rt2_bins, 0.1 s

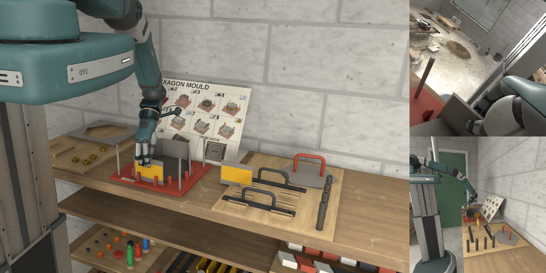R 38 443 79, 12 -9 -99, -6 -99 9, 2, tips 16 40 123, 21 58 125, 4 57 125. Base. Camera 476 -495 553, -25 90 -35, 96 27 3

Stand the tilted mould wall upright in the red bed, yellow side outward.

0 127 128 128 128 128 128 255 128 128 128 128 128 128 128 128 128 128 128 128
